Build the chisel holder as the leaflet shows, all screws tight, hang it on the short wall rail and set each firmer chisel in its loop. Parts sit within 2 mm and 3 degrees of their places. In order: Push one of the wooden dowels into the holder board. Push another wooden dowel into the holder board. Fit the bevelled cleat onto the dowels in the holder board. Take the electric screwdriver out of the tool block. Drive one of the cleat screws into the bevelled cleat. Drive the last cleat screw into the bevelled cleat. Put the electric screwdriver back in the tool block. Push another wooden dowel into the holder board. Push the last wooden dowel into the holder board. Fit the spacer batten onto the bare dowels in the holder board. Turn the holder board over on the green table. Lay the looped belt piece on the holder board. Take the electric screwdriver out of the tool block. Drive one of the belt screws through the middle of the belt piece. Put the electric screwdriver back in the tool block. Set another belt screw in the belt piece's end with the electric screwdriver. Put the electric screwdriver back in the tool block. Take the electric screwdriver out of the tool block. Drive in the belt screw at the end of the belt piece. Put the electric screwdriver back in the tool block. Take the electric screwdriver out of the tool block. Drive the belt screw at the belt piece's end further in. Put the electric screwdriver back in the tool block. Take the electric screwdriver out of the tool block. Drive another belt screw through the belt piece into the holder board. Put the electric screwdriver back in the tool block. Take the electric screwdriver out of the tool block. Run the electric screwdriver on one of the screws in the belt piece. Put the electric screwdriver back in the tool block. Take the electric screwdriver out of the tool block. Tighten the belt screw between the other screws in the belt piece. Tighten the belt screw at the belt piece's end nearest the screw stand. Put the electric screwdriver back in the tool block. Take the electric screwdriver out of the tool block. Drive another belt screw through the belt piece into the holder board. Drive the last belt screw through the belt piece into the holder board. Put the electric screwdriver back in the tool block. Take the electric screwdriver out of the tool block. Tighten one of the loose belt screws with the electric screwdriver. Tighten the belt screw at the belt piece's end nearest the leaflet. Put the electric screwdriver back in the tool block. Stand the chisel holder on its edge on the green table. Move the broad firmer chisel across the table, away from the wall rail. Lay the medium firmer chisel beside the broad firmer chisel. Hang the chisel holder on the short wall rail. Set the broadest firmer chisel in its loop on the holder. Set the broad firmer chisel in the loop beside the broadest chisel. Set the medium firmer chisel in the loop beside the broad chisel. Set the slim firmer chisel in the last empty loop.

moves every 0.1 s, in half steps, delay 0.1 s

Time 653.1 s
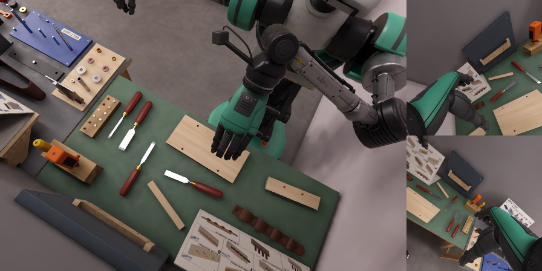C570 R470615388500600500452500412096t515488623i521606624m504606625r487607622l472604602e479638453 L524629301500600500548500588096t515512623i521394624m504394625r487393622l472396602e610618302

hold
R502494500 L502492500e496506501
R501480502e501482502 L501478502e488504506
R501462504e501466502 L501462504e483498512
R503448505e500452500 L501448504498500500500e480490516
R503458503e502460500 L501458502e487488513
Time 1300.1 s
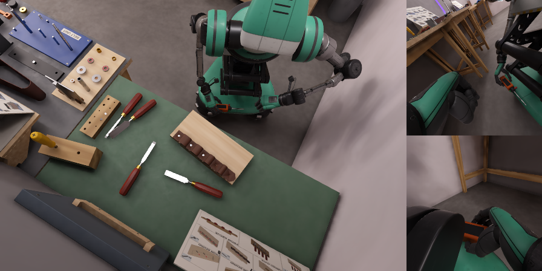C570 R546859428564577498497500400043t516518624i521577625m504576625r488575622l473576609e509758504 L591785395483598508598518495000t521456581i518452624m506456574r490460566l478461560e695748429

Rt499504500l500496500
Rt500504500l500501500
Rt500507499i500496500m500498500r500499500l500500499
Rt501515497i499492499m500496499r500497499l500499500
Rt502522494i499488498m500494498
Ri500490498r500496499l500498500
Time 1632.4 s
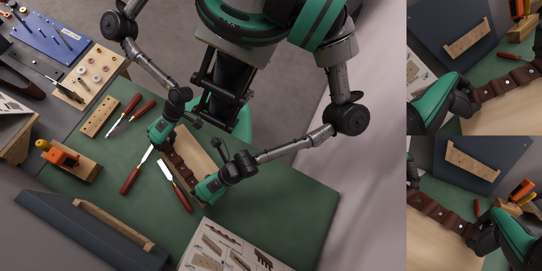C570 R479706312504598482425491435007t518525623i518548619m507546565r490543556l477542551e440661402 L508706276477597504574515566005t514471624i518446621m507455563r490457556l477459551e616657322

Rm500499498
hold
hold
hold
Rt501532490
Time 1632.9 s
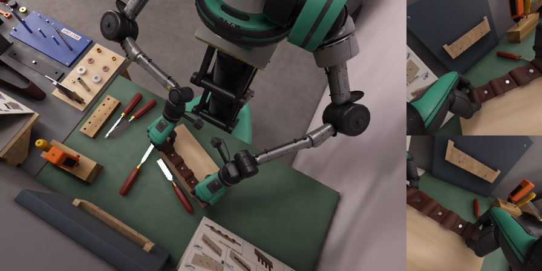C570 R479706312503598483425491434007t518525623i518549619m508546564r490543556l477542551e440661402 L509706276477597504574515566005t515471624i518446621m507456563r490457556l477459551e616658322

hold
hold
Rt497508501i498509506m499498511r500497510l502497509
Rt498513499i499505504m499498510
Rt499524495i501493499m499499505r500499505l501499504
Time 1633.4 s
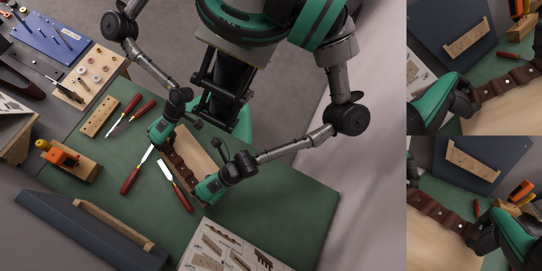C570 R479706312502598483425490434007t518525624i518550620m508545566r490542558l477540553e440661401 L509706276478597504574514565005t515471624i517446621m507456563r490457556l477459551e616657321

Rt502537488i504481492m499500497r500500497l501501498
Rt502538487i504480492m499500497r500500497 Lt500494500i498494503m499501512r500502510l502502508
Rm500500497r500500497l501501498 Lt502482496i500504500m500501509r500502508l502502507
Rm500500497r500500497l501501498 Lt503471490i502515495m500500504r500501503l502501503
Rl501501498 Lt504467487i504522492m500500497r500500497l501499498
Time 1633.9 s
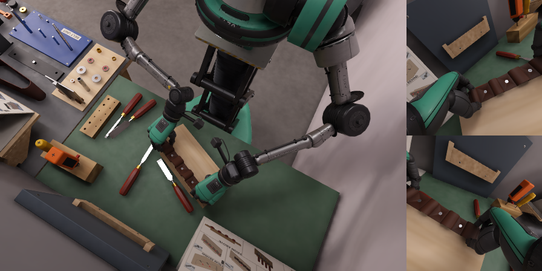C570 R479706312503598482425490434007t517527624i517552621m506546571r490540561l478540556e440661402 L509706276478597505574514565005t515470624i517443622m507457571r490459563l478461557e616657321

Rm499500497r500500497l500501498
Rm499500497l500500498 Li504522492m499500497r500500497l501499498
Rr499501498l500501498 Lm499500497r500499497l500499498
Rm500500497l500501498 Lm499500497
Lm499499498r500499498l500499498
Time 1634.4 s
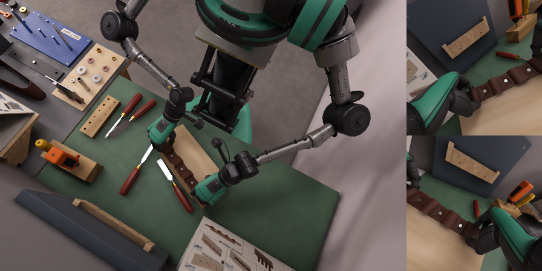C570 R479706312502598482425489434008t518527624i517552621m507547568r490541557l478541552e440661402 L509706276477597505575514565003t514467624i516442621m507457566r490459559l478459554e616657321

Rr500501499 Ll500499498
Rm499499498 Lm499499499r500499498
Rr500501499 Lm499498499l501500498
Rr499501499 Lr499499499
Rt501534487m499499498
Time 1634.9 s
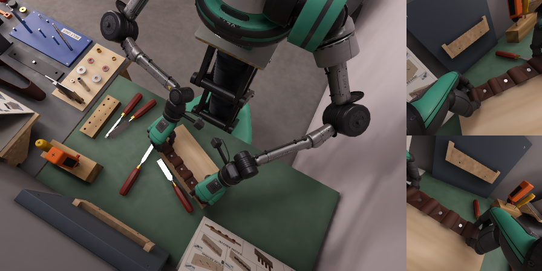C570 R478706312501598482425489434008t518527624i517552621m507547565r490542556l477542551e440661402 L509706276478597505575514565003t514467624i516442621m507456563r490458556l477458552e616657321

Ri504480492
Rr500501500 Lr500499500
Rm499499498
hold
hold
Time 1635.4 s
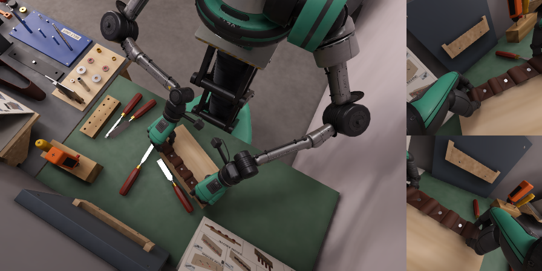C570 R478706312501599483425490434008t518526624i517552621m507546564r490543556l477542551e440661401 L509706276478597505575513565003t514467624i516442621m507455562r490457556l477458551e616657321

hold
hold
hold
Rt501532488
hold
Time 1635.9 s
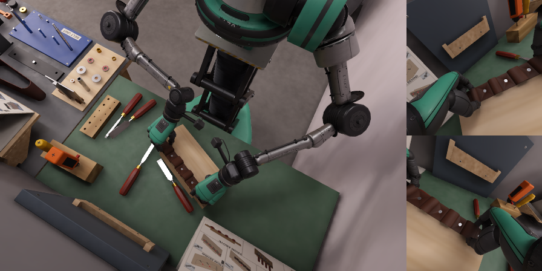C570 R478706312501599484426490434006t518528624i517552620m507546563r490543556l477542551e440661401 L509706276478597505575513565004t514467624i516442621m507455562r490457556l477458551e616657321

hold
hold
hold
hold
hold
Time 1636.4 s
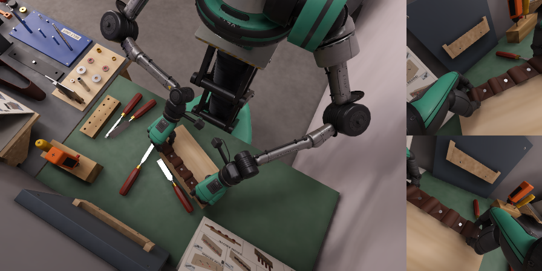C570 R478706312501598482426489434006t518529623i517553621m507546563r490543556l477542551e440661401 L509706276477597505575514565003t514467624i516441621m507455562r490457556l477458551e616657321

hold
hold
hold
hold
hold
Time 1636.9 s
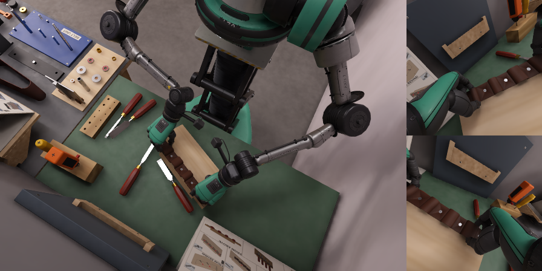C570 R478706312501599483426490433006t518529624i517553621m507546563r490543556l477542551e440661402 L509706276478597505575514565004t515467624i516441622m507455562r490457556l477458551e616657321

hold
hold
hold
hold
hold
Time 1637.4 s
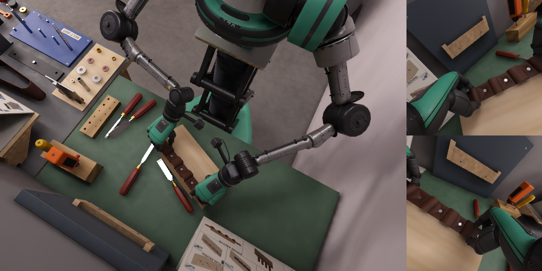C570 R478706312500599483426489433006t518529624i517553621m507545563r490543556l477542551e440661401 L509706276478597504575514565004t514467624i516441621m507455562r490457556l477458551e616657321

hold
hold
hold
hold
hold
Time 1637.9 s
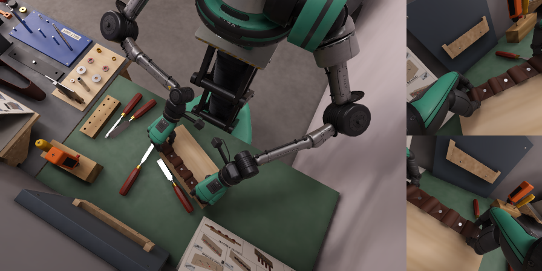C570 R478706312501599484426489433006t518528624i517553621m507546563r490543556l477542551e440661401 L509706276478597505575514565003t515467624i516441621m507455562r490457556l477458551e616657321

hold
hold
hold
hold
hold
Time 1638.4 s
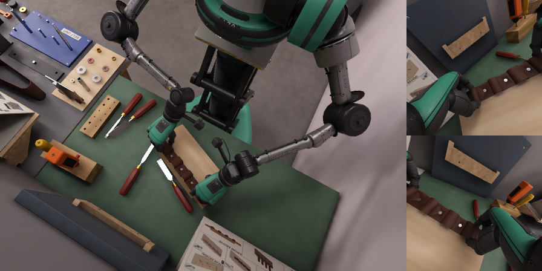C570 R478706312500598482425488434008t518527624i517553621m507546563r490543556l477542551e440661401 L509706276477597504575515565003t515466623i517441621m507455562r490457556l477458551e616657322

hold
hold
hold
hold
hold
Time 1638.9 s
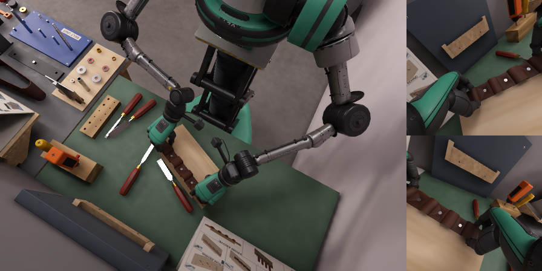C570 R478706312501599483425489434008t518526624i517553621m508546563r490543556l477542551e440661401 L509706276479598505575513565003t515466623i517441622m507455562r490457556l477458551e616657321

hold
hold
hold
hold
hold
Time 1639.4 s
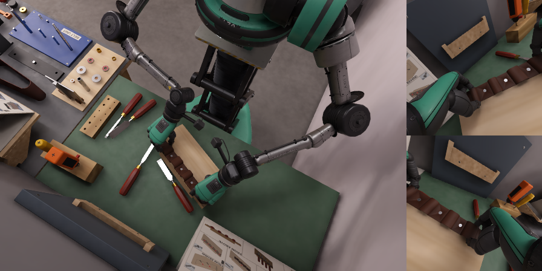C570 R478706312501598482425489434007t517527624i517553621m507545563r490543556l477542551e440661401 L509706276478597505575514565003t515466624i516441621m507455562r490457556l477458551e616657321

R497516493 L497516503
R497506493 L496506501
R497498495e494498509 L496498501
R496490493 L496494501
R494480492 L497484503
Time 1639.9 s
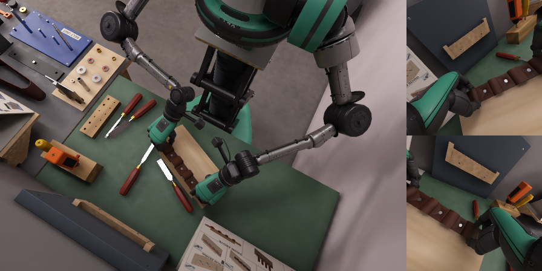C570 R479705312500598482425488434007t517527624i517552621m507546563r490543556l477542551e440661401 L509705276476597505575515565004t514468624i517442622m507455562r490457556l477458551e617657321

R494470490 L497474503
R497460493i503483493 L498466501e513484497
R501454496 L497458503t506467486e510480492
R502452499t502535487 L497454505
R502456499 L497456505i502512495
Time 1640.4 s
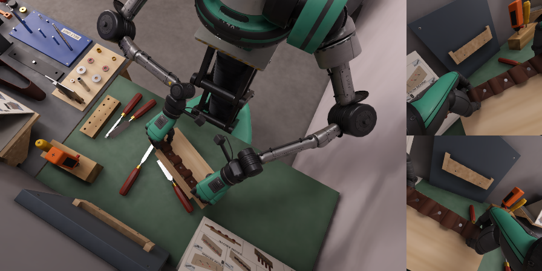C570 R477698311498597477425483436003t517528624i519545619m507546563r490543556l477542551e439659401 L508698275473596503574519565000t514468624i518451619m507455562r490457556l477458551e619654321

R501470496 L497468505i502510496
R497484495t502528488i502490495 Lt505473488i502510495
Rt502534487l501500500 Ll501500500
Lt505473488i502511494
Rt503531487i503489494
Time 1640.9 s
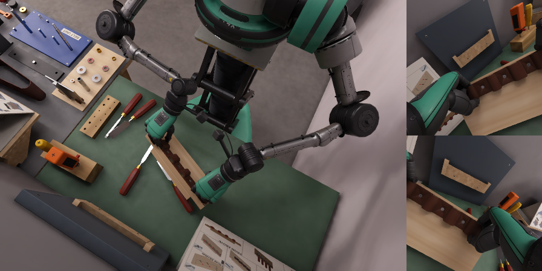C570 R478692311495597478426481436000t516534624i519541619m506546562r490543555l477542551e439658399 L508693276475597500573519566000t514461622i518454619m507456561r490457556l477458551e619653320

Rt503531486i503485491 Li503514493
Ri503484491
Ri503486492
Rt503534485 Li502510495
hold
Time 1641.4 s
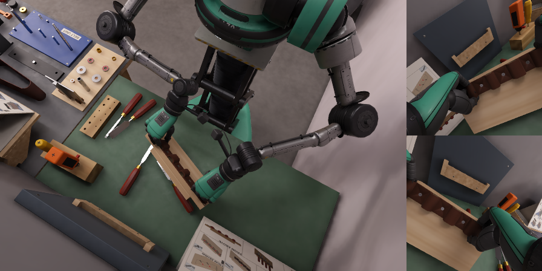C570 R478692311493597478426480436000t515532625i519539619m506546562r490543555l477542551e439658398 L508693276477597499573518566000t512455621i519456619m508457559r490457556l477458550e618653320

hold
Lt507480491
hold
Li502510495
hold
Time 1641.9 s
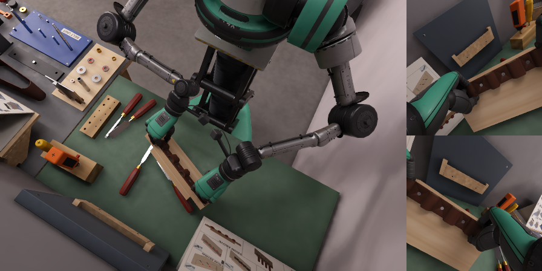C570 R477692311491597478425479437000t514533625i519539619m506547562r490543556l477542551e440658397 L509693276478598499573517566000t513454620i519456619m508457558r490457555l477458550e618653319

hold
Lt507480491
hold
Lt506481491
Rt500509498i497515506m500497512r500497510l502497509 Lt504507503i498486506m498499516r500503511l502503509
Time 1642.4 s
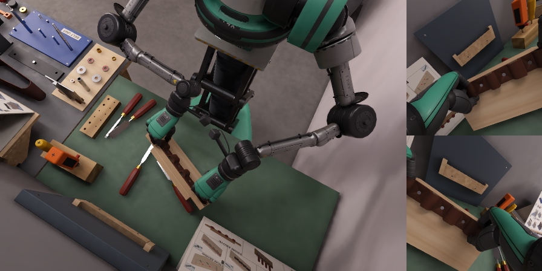C570 R478692311490597478425479437000t515530625i519538619m506547561r490543556l476542551e440658396 L509693275478598499573517567000t511454620i519457619m508458558r490457555l477458550e617654319

Rt501522494i499504502m500497511r500497509l502498507 Lt505496499i499496502m498499514r500503509l502502508
Rt503533488i502492496m500498506r500499504l502500503 Lt507484493i502509496m498497509r500500504l502500504
Rt503535484i504481488m500500497r500500497l501501498 Lt506476488i505524487m499497501r500500497l501499498
Rt503527487i505476486m500500497r500500497 Lt504483491i506529485m499498499r500500497
Ri506472484m500500497r500500497l501501498 Lt501491496m499498499r500500497l500500498
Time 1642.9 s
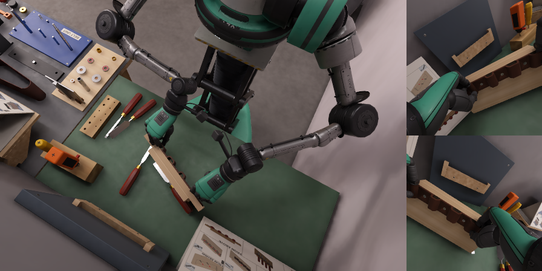C570 R478692311496597476426481436000t517549620i516555626m506545569r490541562l478540556e438658399 L508693275475597501573518566000t518444616i515439626m507459566r490460561l478460556e618653320

Rt501517491i506467482l501501498 L496486507r500500497l500499498
Rt501514493m500500497r500501497l501501498 Lm499499498l501499498
Rm500500497l500501498 Lm499499498r499499498l501499498
Rm500500497r500501498l500501498 Ll500499498
Rr500501498 Lm499499498r499499499
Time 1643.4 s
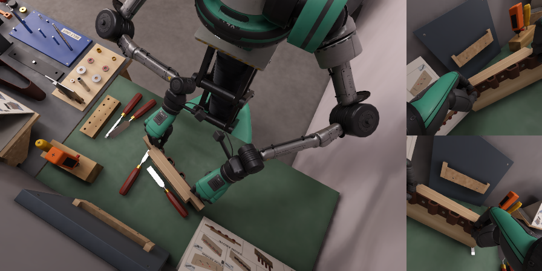C570 R478692311497597475425481437000t516552619i516558627m507546566r490541558l478542553e438658400 L508693276474597502574518565000t517446617i515439626m508456564r490459558l478459553e619653320

Rm500500498l501500498 Lt501490495r500499499
Rm500500498r499501499 Lt501488494r500499499l501500499
Ri506468483r499501499 Li505528486r500499499
Rt504519490 Lr500499499
Rt505517492i505473485m500499498
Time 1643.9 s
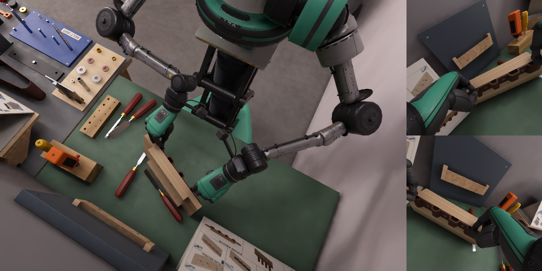C570 R478690311497596474425481436000t510552618i518547623m507546564r490543556l478542551e438658400 L509691277472596503574520564000t516448618i517444625m507454563r490458556l478458551e620652320

Ri502491494 Lt501513506i498496502m500502505r500501504l501501504
Rt506506497i500498499 Lt504510506i498495503m500502512r500502510l501503509
Rt506505498m500499500 Li498491505r500502509
Lt506506505i499497503
Rt505503499 Lt507507503i499497502
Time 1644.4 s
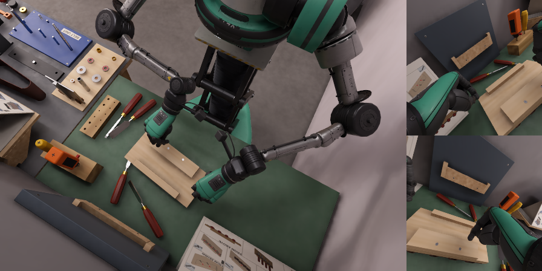C570 R478692311498597475425482436000t512562614i520531614m506546563r489543556l478542551e438658400 L508692276471596504574520564000t508451621i518452623m507457574r490460565l479461559e619652320

Lt508494498i501508496m500500498r500500499l500499499
Lt510482492i504519490m500500497r500500497l501500497
Lt510476488i505523486r500500498l501500498
Rt505499501i500503502m500499500r500500501l500499501 Lt510483492i504516490
Rt503488506i497515508m500499503r500499504l501499503 Lt508501500i500497500m500501500r500500501l500500501
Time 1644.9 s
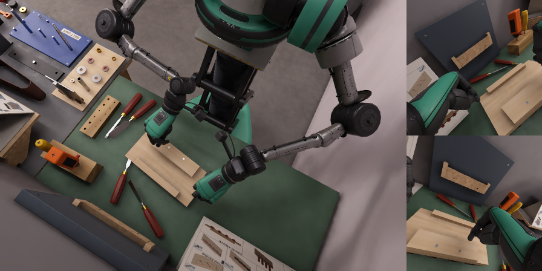C570 R478692311498597475425482436000t512561614i520531614m506546563r489543556l478542551e438658400 L508692276471596504574520564000t508447620i519461620m506456572r490460563l479461557e620652320

Rt502476509i495527511m500498506r501498509l500499505 Lt507516504i497481505m500500501r500500502
Rt501474509i495529510m500497510r500499505l500498505 Lt506520505i496479506m500500502l500500502
Rt502478507m500498508l500499503 Lt506519505m500500502r500500502
Rm500500502r500500502l500500502 Li497484505
Rt506493502m500500501l501500502 Lt504506501i499494501
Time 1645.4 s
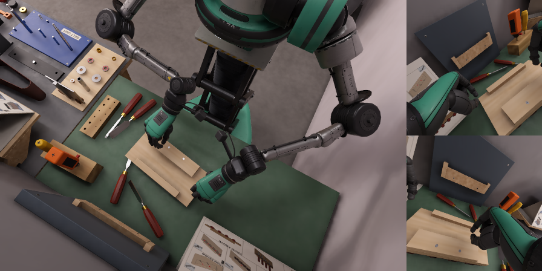C570 R478692311498597475425482436000t511537623i516558625m506544573r490541563l478540557e438658400 L508692276471596504574520564001t513465624i516442625m506456574r490460566l479461559e620652320

Rm500500501
Rr500500502
Rr500499501l500500501
Rr500499501
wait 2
Lt501500500i500498500
Lt520496500i499486502m499502508r500500502
Lt541475489i499456496m498485537r499499521l500500510
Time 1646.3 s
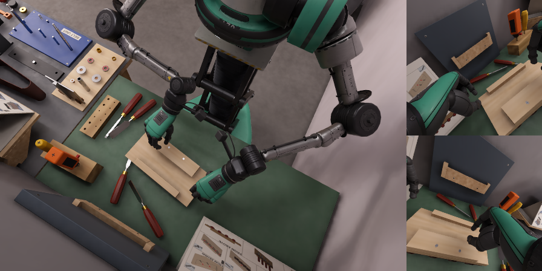C570 R478692311498597475425482436005t515533625i516561625m506544574r490540566l478539559e438658400 L508692276471596504574520564005t515467624i515439625m506456574r490460566l479461560e620652320

Lt546457474i506436483m496437549r495468550l495488534
Lt528446460i511440473m498395517r492415541l485450542
Lt498450459i508467481m500414491r493400505l478424518
Lt489471475i506488491l485435493
Lt494491492i502495495m501490491r501484490l493470485
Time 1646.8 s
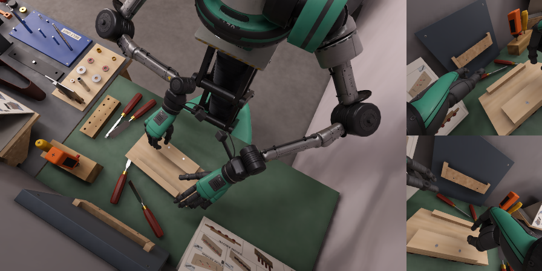C570 R478692311498597475425482436005t515533625i516561625m506544574r490540566l478539559e438658400 L508692276471596504574520564032t568410585i524364604m503360614r483381617l464413605e619652320

Lt499503503i497511510m500507505r501503502l499492492
Lt498516511i491542525m499548519r502534517l501509506
Lt487530512i492575524m501591500r504578503l509545513
Lt475540505i497575510m502588461r506587469l517573490
Lt470539494i500547499m502550454r506558450l516562463
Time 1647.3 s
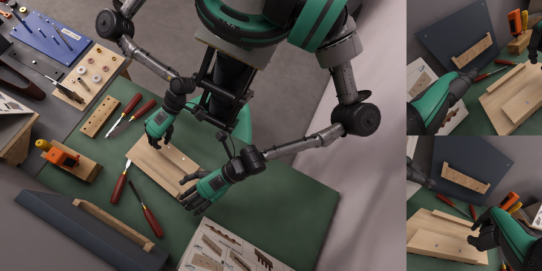C570 R478692311498597475425482436005t515533625i516561625m506544574r490540566l478539559e438658400 L508692276472596504574520564000t554414587i517404627m504407625r484403620l461400601e620652320

Lt478527493i501521496r503518463l515527462
Lt488513496i500505499m501502493l504504479
Lt495503498i501503499m500500494r500500494l501501494
Rt501500500i500502500 Lt498502499r500500496l500500496
Rt520508498i499515502m500498508r500500502l500500501 Lt498502499m500500497
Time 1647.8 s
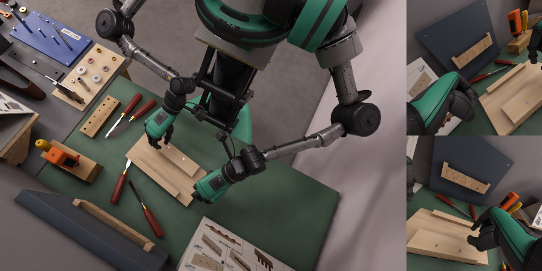C570 R478692311498597475425482436005t515533625i516561625m506544574r490540566l478539559e438658400 L508692276471596504574520564000t524454582i517450625m506456577r490460569l478461562e620652320

Rt541525489i501547496m498515537r499503524l501498508 Lt499501499
Rt546542473i505566482m497563549r495536552l495512535 Lt499500499
Rt528552461i509557475m496605518r493589538l484551542 Lt499499499
Rt497549459i509534477m500586491r494594507l479579516
Rt489529476i507515487m502542480r497564479l486564493
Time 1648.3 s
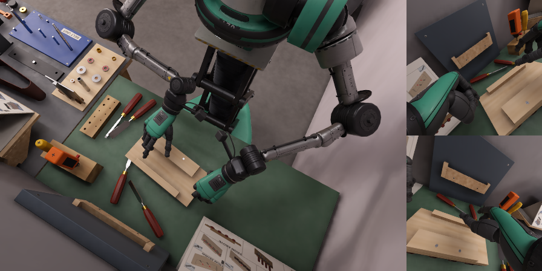C570 R478692311498597475425482436028t569574599i520627611m502607627r485579620l473554597e438658400 L508692276471596504574520564000t522456581i518454624m506456574r490460566l478461560e620652320

Rt495510491i503502499m502510491r500514491l495525490
Rt502496502i497486513m500493505r500498501l499506496
Rt498481512i491455527m499450519r501472514l501489507
Rt486469513i492426524m500408498r504425505l509452510
Rt473460504i496428510m502415463r507411467l517427485
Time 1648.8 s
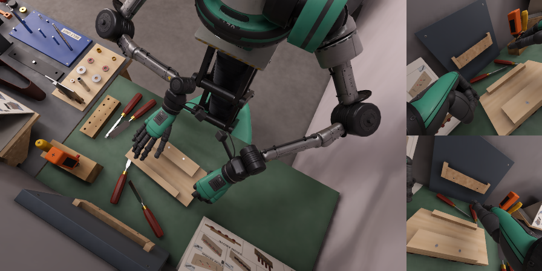C570 R478692311498597475425482436017t559595582i521623616m503631619r483629611l459613594e438658400 L508692276471596504574520564000t521456580i518454624m506456574r490460566l478461560e620652320

Rt469461493i499457499m504452451r506439451l515442460
Rt480475492r503481460l513476463
Rt489486497i500496499l504497483
Rt494496498i500497499m500499497r500500494l501499494
Rt497498498i500497499l500500496
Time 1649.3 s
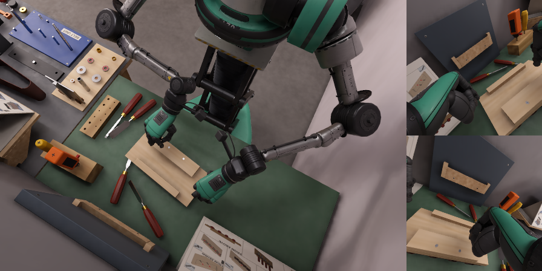C570 R478692311498597475425482436000t525546582i517551626m506544576r490540569l478539564e438658400 L508692276471596504574520564000t521456580i518454624m506456574r490460566l478461560e620652320

Rt498499498
Ri500499500
hold
hold
hold
hold
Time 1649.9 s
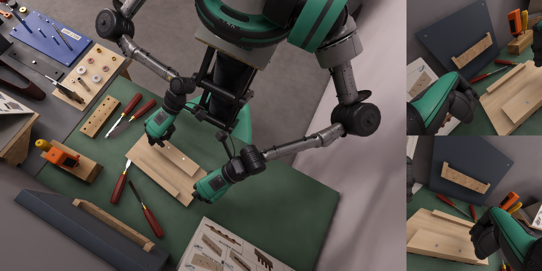C570 R478692311498597475425482436000t521544580i517548624m506543575r490540566l478538560e438658400 L508692276471596504574520564000t521456580i518454624m506456574r490460566l478461560e620652320

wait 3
R470510524495492497500 L530522511506488508500
R441520550492484492500e442474600 L559546522511476515500
R425526565490482491500e434458626 L562564525511474515500
R425524567488482491500e446446627 L545570521509482512500
R426526563488482491500 L524578510507490506500
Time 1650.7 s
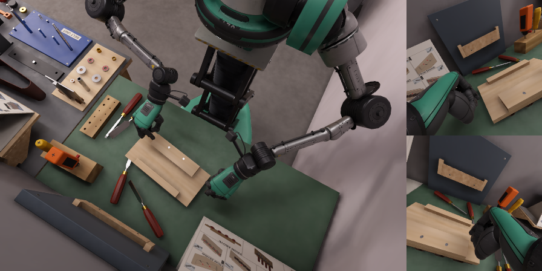C570 R467696320505595469431481430000t521544580i517548624m506543575r490540566l478538560e429653416 L518702280463593505563521575000t521456580i518454624m506456574r490460566l478461560e628653326

R429530558490482490500 L510578502
R445542545494484492500 L500560500
R464556531495490495500 L498540501
R484566517497494497500 L500528502
R494568507 L500524500
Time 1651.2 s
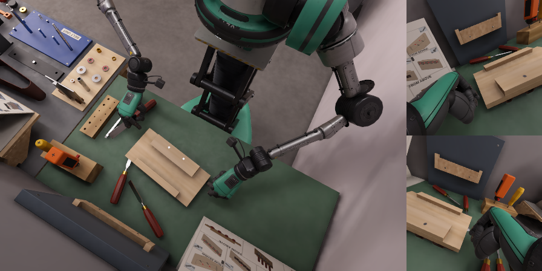C570 R453707332515592464440480423000t521544580i517548624m506543575r490540566l478538560e423642441 L519717281461592506560520577000t521456580i518454624m506456574r490460566l478461560e628658331

R502554500 L500514500
R502536499
R502526499
R502524499
hold
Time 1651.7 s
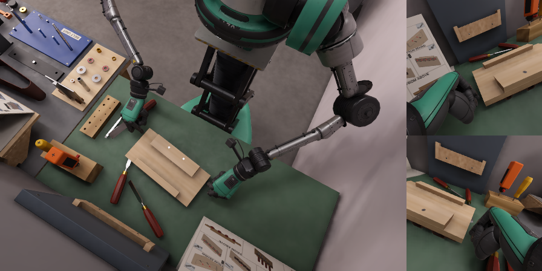C570 R453719332515592464440480423000t521544580i517548624m506543575r490540566l478538560e426647440 L519720281461592506560520577000t521456580i518454624m506456574r490460566l478461560e627660332

R500504500
hold
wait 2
R506498493 L493500504
R511498488e499504485 L488498507
R511498488 L486498509
